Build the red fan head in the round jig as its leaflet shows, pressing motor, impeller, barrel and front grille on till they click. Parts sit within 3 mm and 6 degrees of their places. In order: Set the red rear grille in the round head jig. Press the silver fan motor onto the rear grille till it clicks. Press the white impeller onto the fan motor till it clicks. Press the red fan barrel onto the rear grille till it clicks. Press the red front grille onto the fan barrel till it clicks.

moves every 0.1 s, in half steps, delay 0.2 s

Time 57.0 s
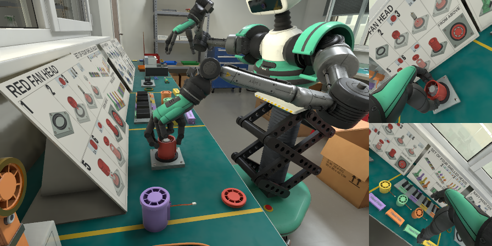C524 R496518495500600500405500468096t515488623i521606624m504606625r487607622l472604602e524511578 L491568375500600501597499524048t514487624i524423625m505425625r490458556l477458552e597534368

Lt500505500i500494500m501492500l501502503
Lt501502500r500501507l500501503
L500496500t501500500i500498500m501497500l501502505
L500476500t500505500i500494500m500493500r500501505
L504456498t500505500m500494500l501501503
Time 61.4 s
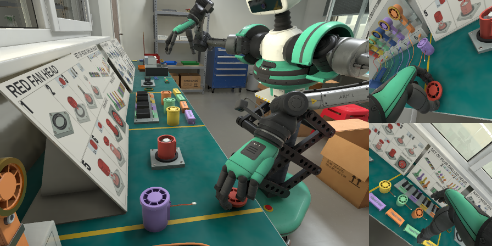C524 R496518495500600500405500468096t515488623i521606624m504606625r487607622l472604602e524511578 L532579338500600500580500560049t515488624i524424625m506426625r490460563l479461556e635515361

Lr500500497l500500498
Lr500499497l500500498
L500500500t501486499i500506499m500504499l500500498
L500484500t501488499i500505499m500503499r500499498l500499498
L500462500t501490499r500499498
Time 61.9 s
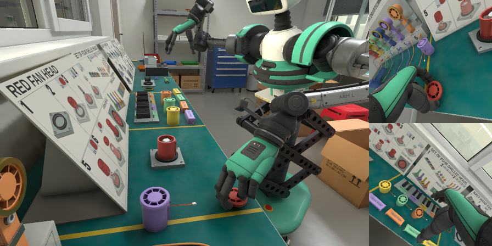C524 R496518495500600500405500468096t515488623i521606624m504606625r487607622l472604602e524511578 L532579338500600500580500560048t515488624i524425625m506426625r490460559l479460553e635515361

L496434502500496500500t501492499l500499499
L490418508500492500500i499504500m500503500r500498499l500499500
L470414526500488500500t500493500r500499500
L452426543500488500500m500502500r500499501l500500501e445534494
L433450560501486498500t500494500r500500502l501501502e420548496
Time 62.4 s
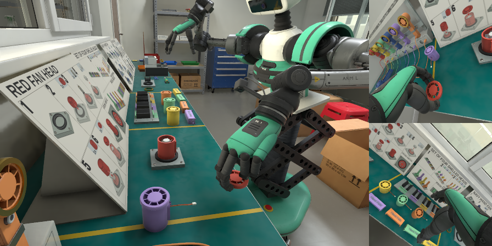C524 R496518495500600500405499468096t515488623i521606624m504606625r487607622l472604602e524511578 L529563340500600500577500564049t515488624i524424626m506425626r490458557l478459552e633515361

L422474570501486498500
L416492575500486500500
L416498575498486499500r500501501l500500501
L419500575498486499500
L421500576500488500500
